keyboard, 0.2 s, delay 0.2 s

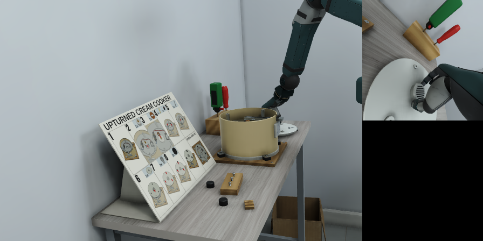R 356 468 1602, 14 98 11, -60 0 80, 24, tips 14 20 124, 16 74 125, 7 44 63. Base. Camera 499, -2 25 97, 100 10 0

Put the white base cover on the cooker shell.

> k2 e6 j4 x15
